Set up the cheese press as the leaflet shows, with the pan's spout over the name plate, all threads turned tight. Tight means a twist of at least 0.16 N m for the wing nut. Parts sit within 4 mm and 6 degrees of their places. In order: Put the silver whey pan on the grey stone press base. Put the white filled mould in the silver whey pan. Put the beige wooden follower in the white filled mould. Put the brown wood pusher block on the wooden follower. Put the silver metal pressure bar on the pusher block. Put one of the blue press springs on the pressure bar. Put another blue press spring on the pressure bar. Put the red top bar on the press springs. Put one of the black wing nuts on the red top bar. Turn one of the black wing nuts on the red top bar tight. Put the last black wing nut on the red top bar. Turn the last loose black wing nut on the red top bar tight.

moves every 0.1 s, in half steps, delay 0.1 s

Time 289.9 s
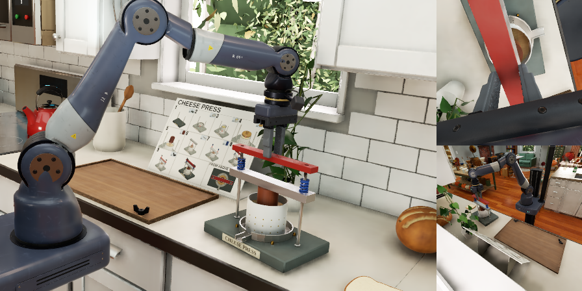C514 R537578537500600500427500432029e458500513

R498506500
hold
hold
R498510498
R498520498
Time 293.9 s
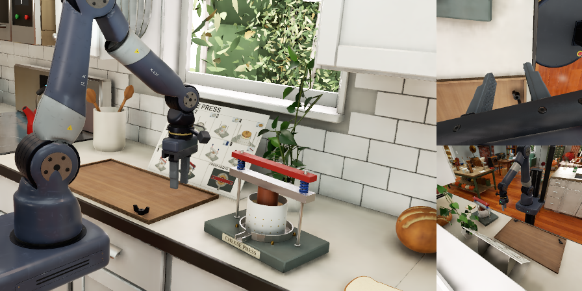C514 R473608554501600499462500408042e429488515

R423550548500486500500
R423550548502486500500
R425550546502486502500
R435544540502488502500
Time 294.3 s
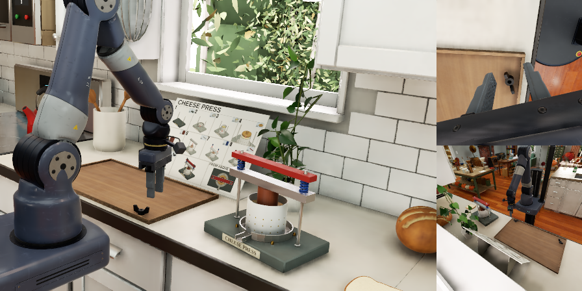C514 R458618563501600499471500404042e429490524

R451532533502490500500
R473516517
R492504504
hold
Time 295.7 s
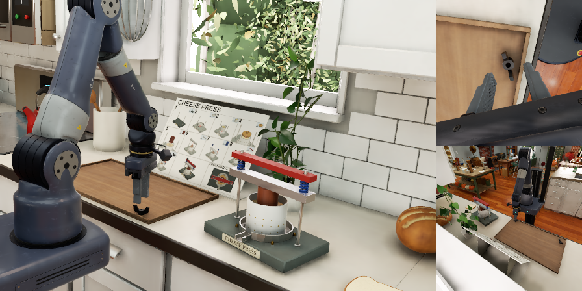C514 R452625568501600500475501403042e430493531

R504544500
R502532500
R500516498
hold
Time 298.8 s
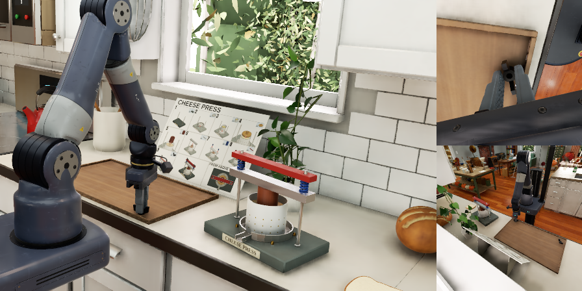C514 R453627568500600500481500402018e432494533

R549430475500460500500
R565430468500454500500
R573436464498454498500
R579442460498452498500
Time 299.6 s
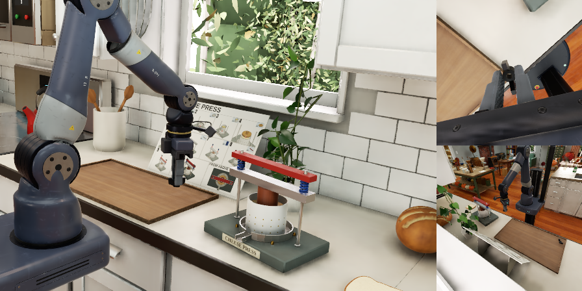C514 R484600553500600500548500412018e431489514

R585450459500452500500
R585452459498452500500
R583452461498452500500
R583450461498452498500
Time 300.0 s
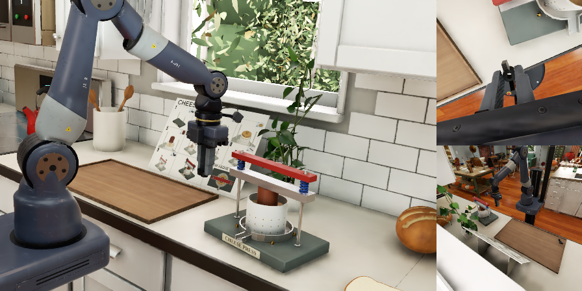C514 R500591545500600500574500433018e437490511

R581452460498454498500
R583452461500452500500
R583452461500456500500
R583450459500472498500
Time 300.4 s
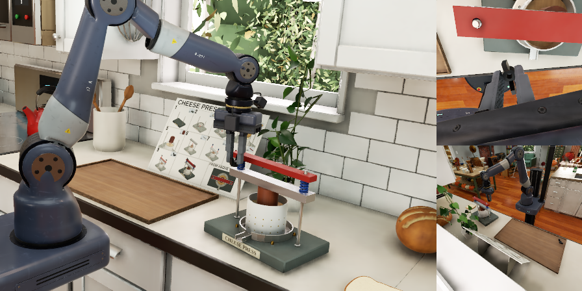C514 R521579535500600500594501467018e445493510

R583450459
R583452459
R585456461498500500500
R585460461
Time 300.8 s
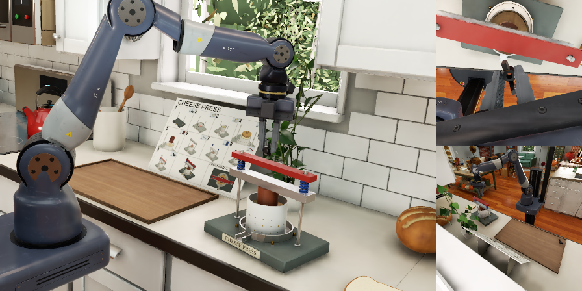C514 R540568526500600500596500471018e458499509

R583466459
R569488464
R551506476
R526510489
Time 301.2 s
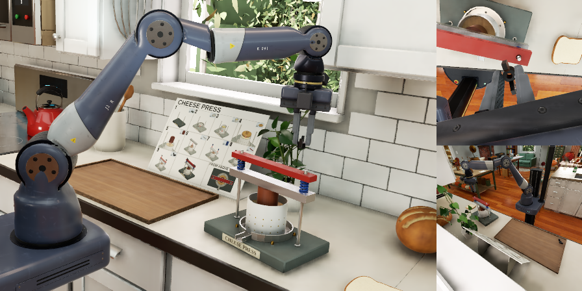C514 R555565519500600500596500471018e472509507

R506502496
hold
hold
R498500500
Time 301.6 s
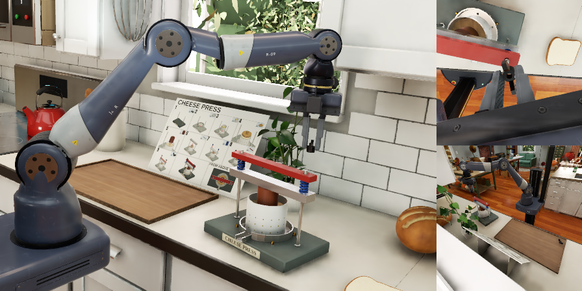C514 R557565518500600500596500471018e473510507

hold
R496500500
hold
R496498500
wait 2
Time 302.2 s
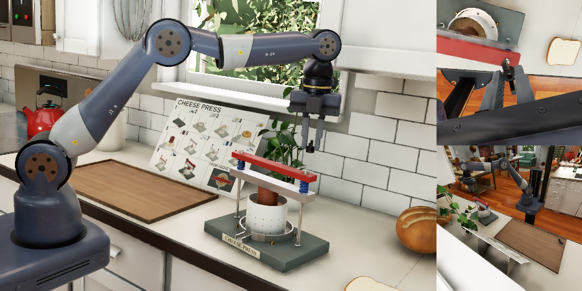C514 R557565518500600500596500471018e472509507

R494516498
R492536498
R492542498
R494538498
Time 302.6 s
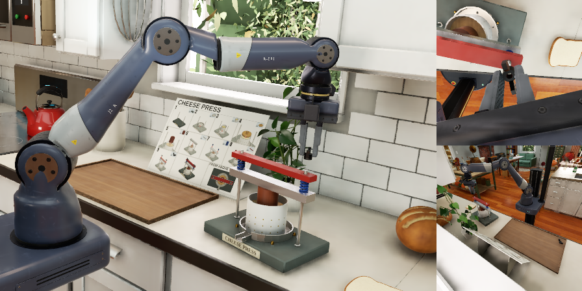C514 R555573518500600500596500471018e472509507

R496522498
hold
R498498500
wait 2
R498500500
R498504498
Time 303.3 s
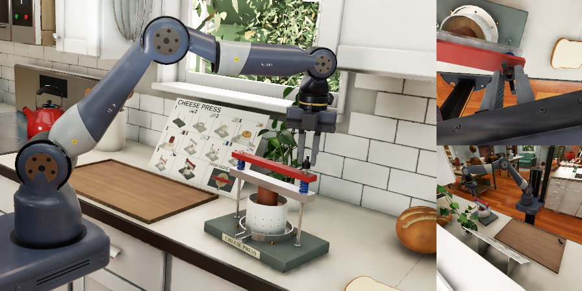C514 R555575518500600500596500471018e472509507

R498508498
R498508500
R498508500
R498506500
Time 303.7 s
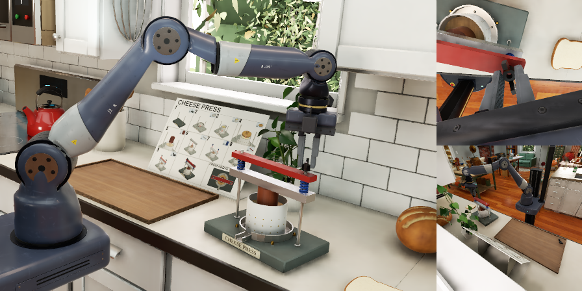C514 R555577518500600500596500471018e472509507

R498502500
hold
hold
R498502500500538500500
R498502500502574500500
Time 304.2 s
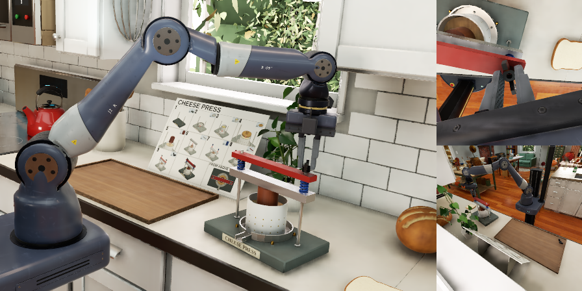C514 R555577518500600500592500461018e472509507

R498502500502588500500
R498500500500590500500
R498500500500590500500
R498500500502588500500
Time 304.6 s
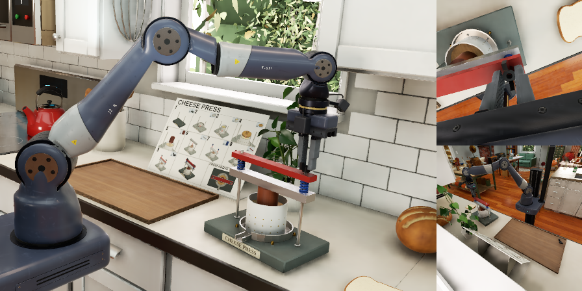C514 R555577518500600500548500412018e472509507

R498500500502588500500
R496500500500588500500
R496500500500588500500
R496500502502582500500
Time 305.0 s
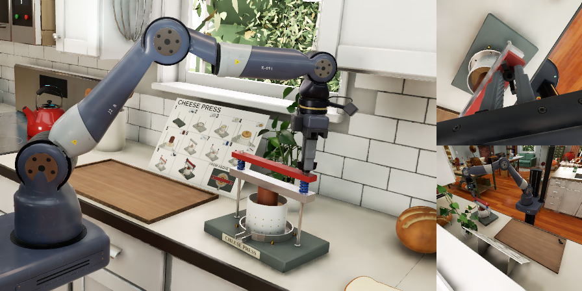C514 R556577518500600500482500402018e472509507

R496498502502550500500
R496496502
R498494502500502500500
hold
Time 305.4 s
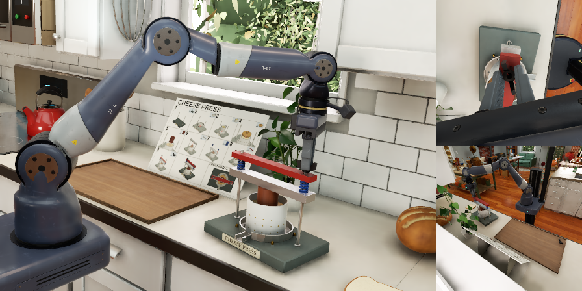C514 R555577518500600500461500408018e472509507

hold
R498498500500500500500
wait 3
R498498500500500500540
R498498500500500500540
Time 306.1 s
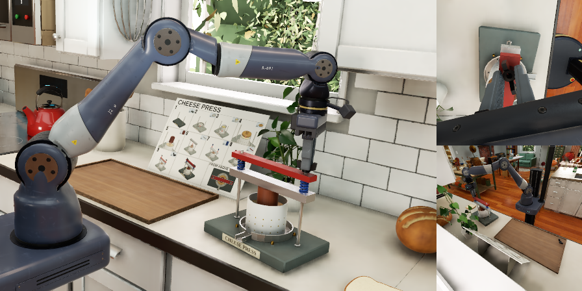C514 R556577518500600500460500408025e472509507

R498498500500500500540
R498500500500500500540
hold
hold
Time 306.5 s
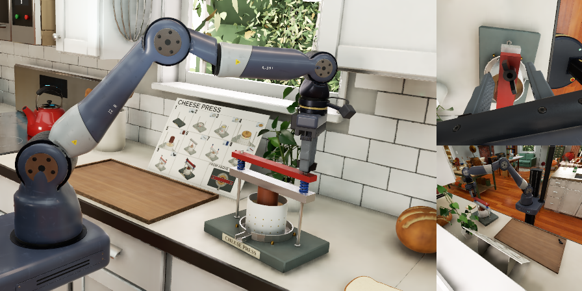C514 R556577518500600500460499408056e472509507

hold
hold
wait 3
R496494500500498500500
R496490500
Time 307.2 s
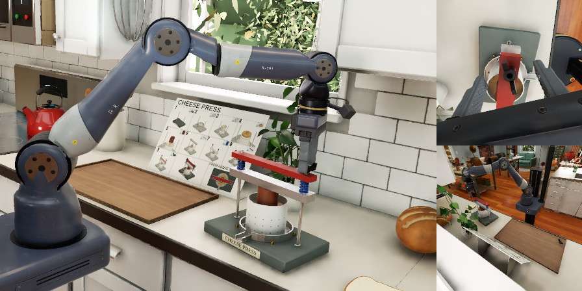C514 R555577518500600500460499408069e472509507

R500486492
R507486480
R513490466
R515496458
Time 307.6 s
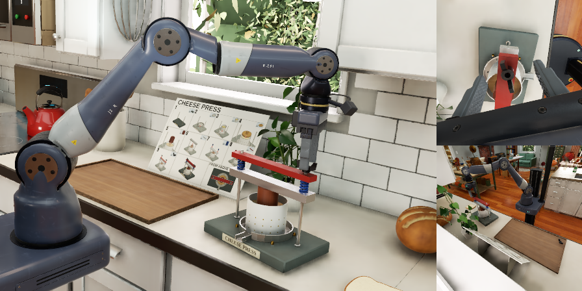C514 R557575514500600500461499408069e473510505

R507500452
R494500450
R473498457500500498500
R457498471
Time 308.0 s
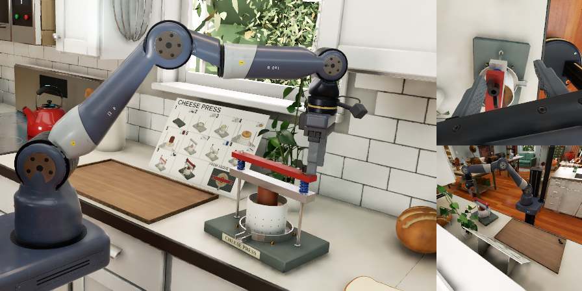C514 R557575505500600500461500408070e472508501

R444496492
R444498514
R457498535
R473498547
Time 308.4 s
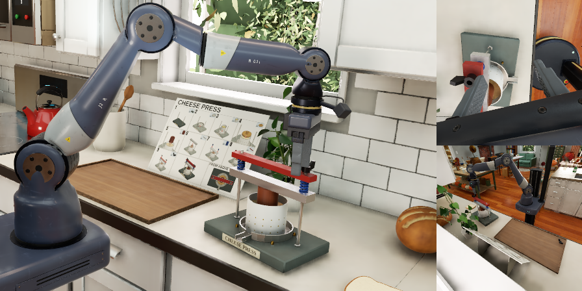C514 R546575506501600500460500408069e462501502

R501498548
R525500541
R543500523
R554500502
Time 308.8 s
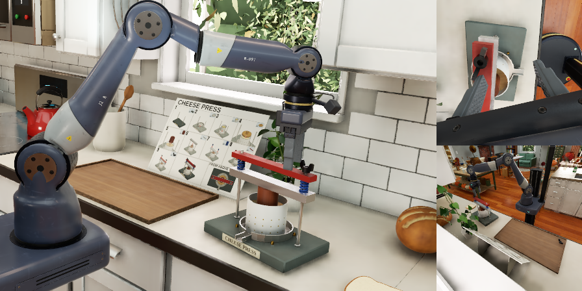C514 R550575514500600499461499408069e467504505

R551500478
R539500459
R514500450
R489500452
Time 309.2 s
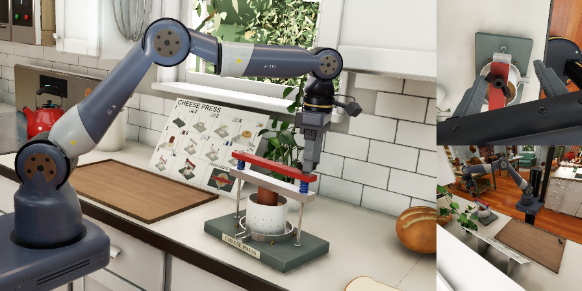C514 R558575507500600500461500408070e474510502

R465498463
R449498480500500500500
R444498504
R447498526
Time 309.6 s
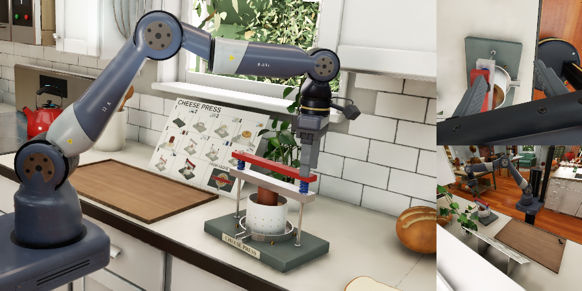C514 R550575502500600500461500408070e465503500

R465498543
R486498550
R513500544
R535500533
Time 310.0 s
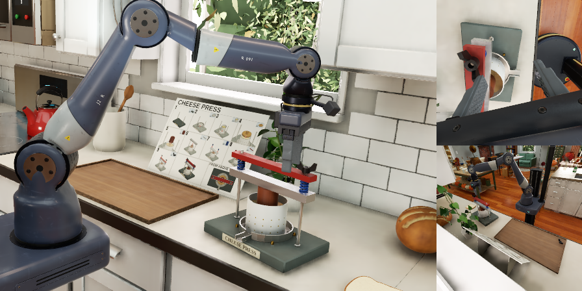C514 R546575512500600500461500408069e463502504

R550500512
R554500490
R545500467
R527500453
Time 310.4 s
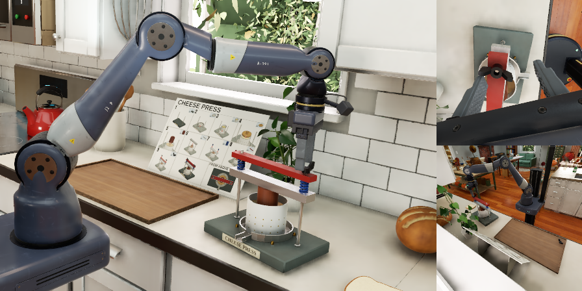C514 R556575512499600500461500408069e473510504

R502500450
R477500455
R457498471
R442498490
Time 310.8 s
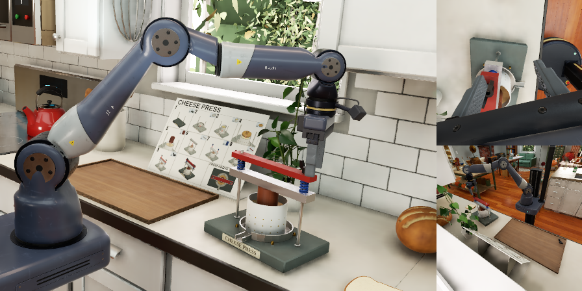C514 R554576503500600500461500408070e469506500

R443498516
R455498537
R477498547
R500498550
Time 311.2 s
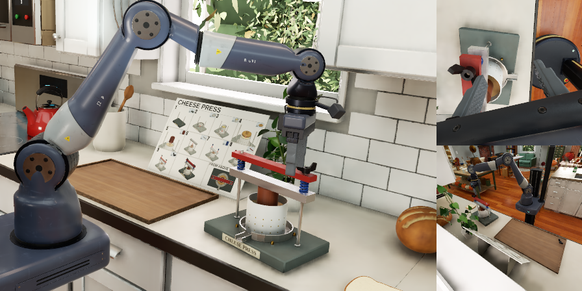C514 R545575507500600500461500408069e462501503

R527500539
R543500523
R552500500
R553500478
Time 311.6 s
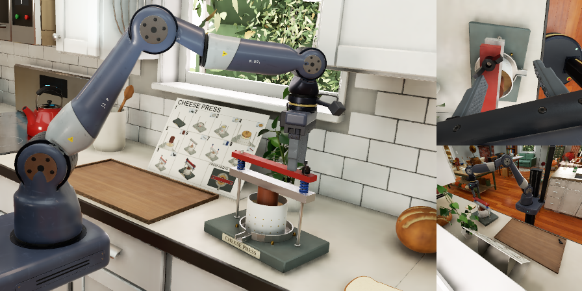C514 R551575514500600500461499408069e470507505

R537500459
R514500448
R487498452
R465498463
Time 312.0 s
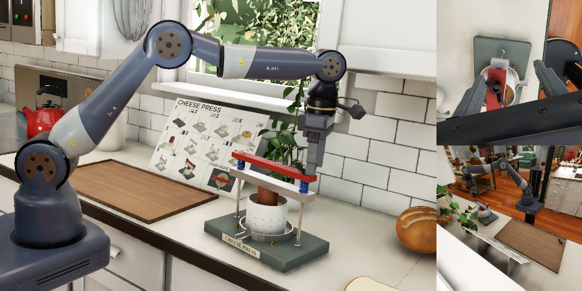C514 R557576505500600500461500408070e473509501

R448498484
R440498504
R449498526
R463498541
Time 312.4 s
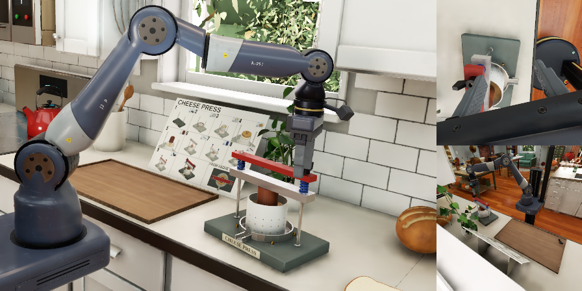C514 R546576505500600500461500408069e463501501

R479490531
R492480510
R516482510
R539490529
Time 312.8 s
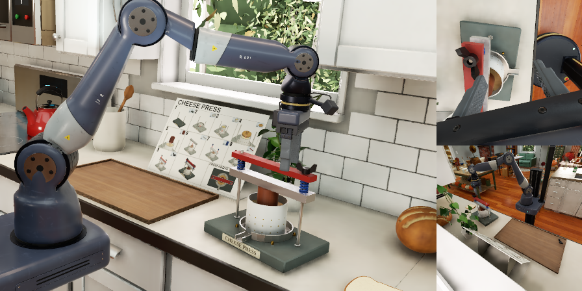C514 R545573510500600500461500408069e462501503

R549498542
R549498542
R531498527
hold
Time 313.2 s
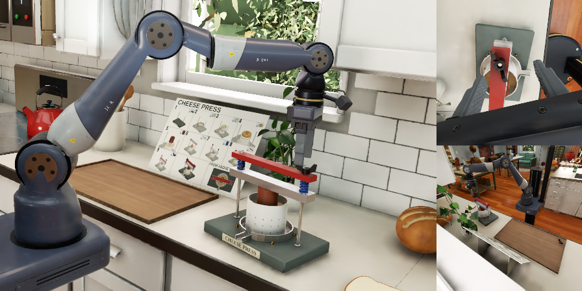C514 R555572517500600500461500408069e471508507

R500498500
hold
R498500498500500500467
R498504498500494500500
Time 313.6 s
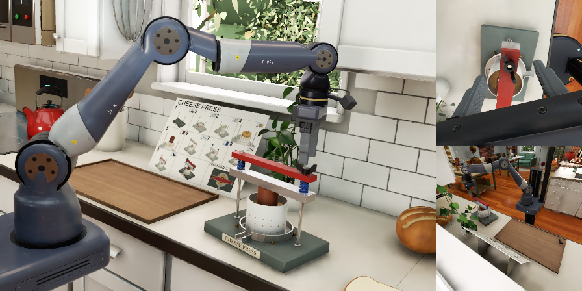C514 R555573518500600500461500408069e472509507

R498508498500488498500
R498518498500488498500
R498524500500490500500
R498526500
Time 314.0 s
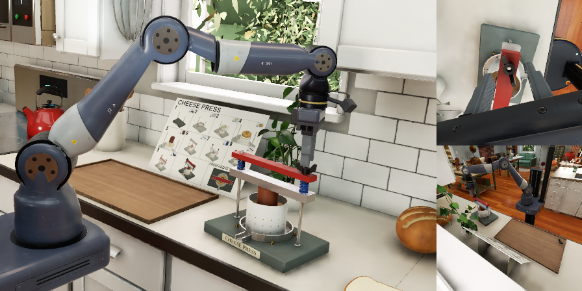C514 R555576518500600500469500405036e472509507

R498524500
R498514500
hold
hold
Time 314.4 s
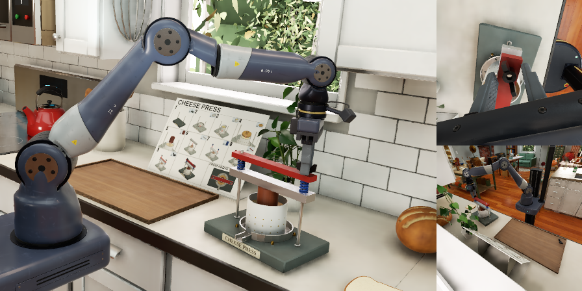C514 R555580518500600500469500405036e472509507

hold
hold
R498498498
hold
hold
R498498498500500500464
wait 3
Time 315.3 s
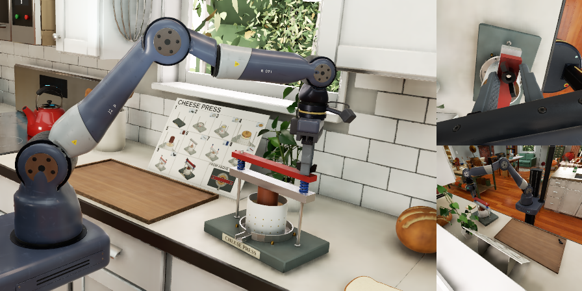C514 R555580517500600500469500405022e472509507

hold
hold
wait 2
R498498500500544500500
R498498500500588500500
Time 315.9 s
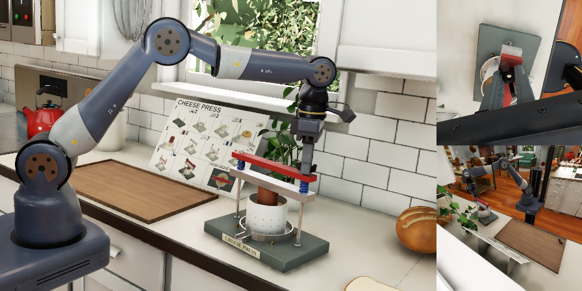C514 R555580518500600500465500406018e472509507

R498498500502602500500
R498498500502602498500
R498498498500602498500
R498498498500602500500
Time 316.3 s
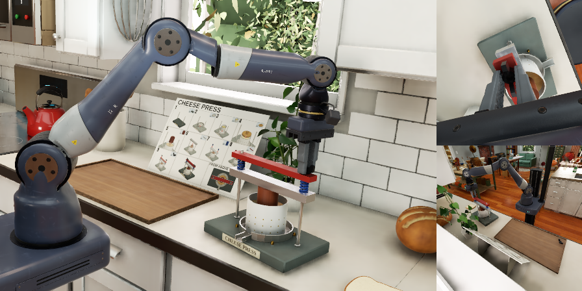C514 R555580518500600500410500457018e472509507

R498498498500604500500
R498498500500602498500
R498498500500584498500
R498498500500568500500
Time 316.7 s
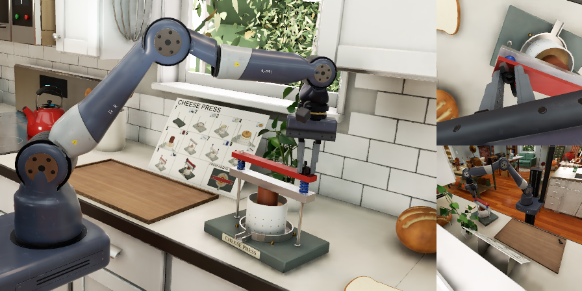C514 R555580518500600500405500531018e472509507

R498498500502560500500
R498498500502556500500
R498498498500536500500
hold
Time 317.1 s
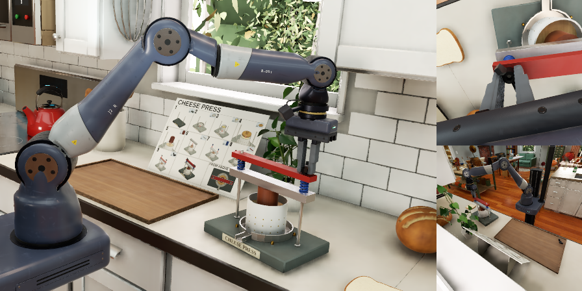C514 R555580518500600500427500568017e472509507

R498498500500504500500
hold
R498498500500502500514
hold
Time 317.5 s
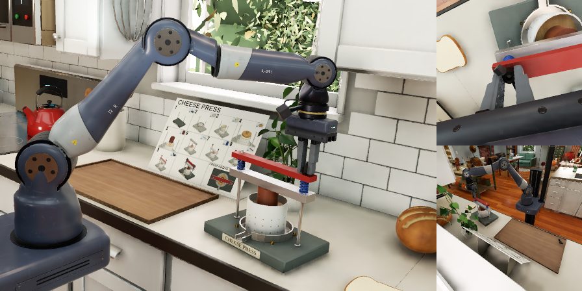C514 R555580518500600500427500569018e472509507

hold
hold
hold
hold
R498478498500496500505
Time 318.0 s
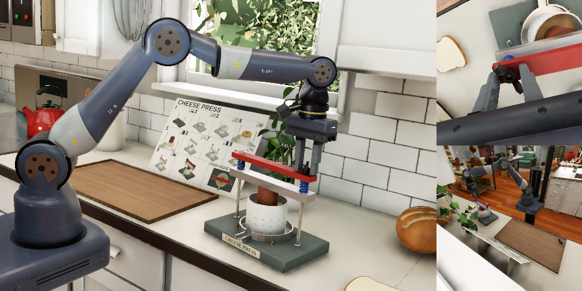C514 R555580518500600500428500569031e472509507

R494454502500490500500
R471444517500472498500
R447448534500456498500
R427468548500448500500
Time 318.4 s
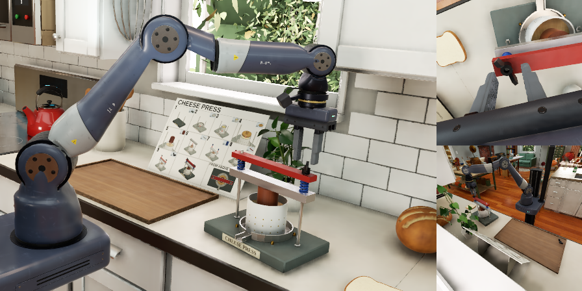C514 R552571520500600500418500558036e466504508

R414494555500446502500
R410512557500446500500
R410518559500446500500
R410522559500446500500
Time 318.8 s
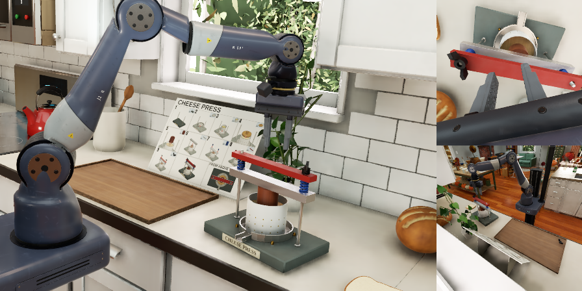C514 R531571534501600500401500514036e451495511

R412522557500448500500
R412524557500448502500
R414524557500446502500
R414524557500446500500
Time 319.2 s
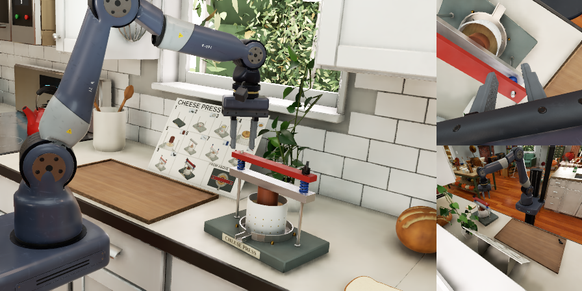C514 R511576547500600500404500473036e439491513

R414524555500448500500
R412526557500446502500
R412526557500446502500
R412524557502446500500
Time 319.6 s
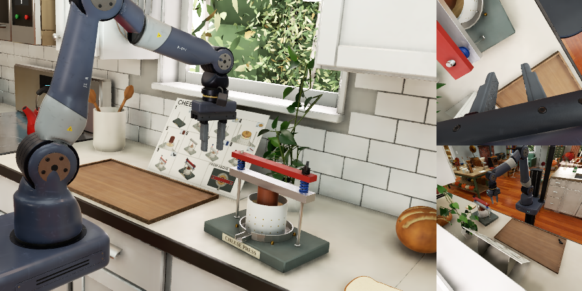C514 R495582559501600499419500441036e430488514

R414524555502448500500
R412526557500448502500
R414526557500446502500
R416524557500446502500
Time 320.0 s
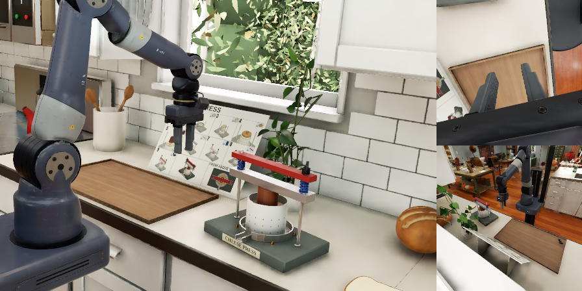C514 R473588573501600500455500411036e425488516

R414524557500448502500
R414526559502448500500
R414526557502446500500
R414524557500446502500
